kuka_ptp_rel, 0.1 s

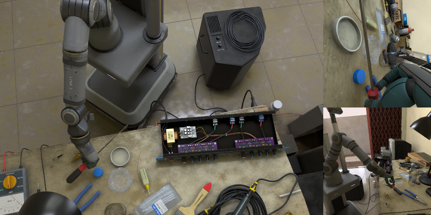R joints -40 25 -14 111 -80 -16 27, 506 262 746, 51 -11 -85, 21 98 0, 5, tips 13 27 104, 13 50 105, 6 38 53. Torso joints 368. Camera 464 552 1806, -25 -17 -95, -56 83 0

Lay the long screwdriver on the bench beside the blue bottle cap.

PTP_REL {A1 0.28, A2 1.17, A3 -0.10, A4 -0.40, A5 2.26, A6 -0.52, A7 -2.31}
GRIP(0.0)
